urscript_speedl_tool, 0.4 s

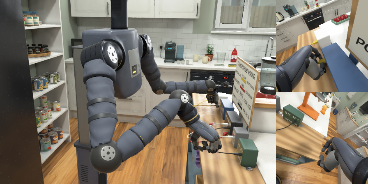R 250 468 757, 0 100 0, 95 0 -32, 4, tips 18 33 106, 18 61 108, 6 43 74, -10 40 66, -22 39 59. L 545 574 1505, 34 94 -4, -19 3 -98, 3, tips 17 -34 106, 18 -60 109, 6 -45 63, -10 -43 56, -22 -42 51. Base. Camera 607, 0 30 95, 100 -1 0

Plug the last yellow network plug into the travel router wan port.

speedl(in_tool([0.001, 0.001, -0.001, 0.00, 0.00, 0.00]), a=5) # right
rq_move(245) # right
set_thumb([0.000, 0.000, 0.000]) # right
set_index([0.000, 0.000, 0.000]) # right
set_middle([0.000, 0.000, 0.000]) # right
set_ring([0.000, 0.000, 0.000]) # right
set_little([0.000, 0.000, 0.000]) # right
speedl(in_tool([-0.020, -0.003, -0.008, 0.00, 0.00, 0.00]), a=5) # left
rq_move(255) # left
set_thumb([0.000, 0.000, 0.000]) # left
set_index([0.000, 0.000, 0.000]) # left
set_middle([0.000, 0.000, 0.000]) # left
set_ring([0.000, 0.000, 0.000]) # left
set_little([0.000, 0.000, 0.000]) # left
set_base([0.001, 0.000, -0.006])
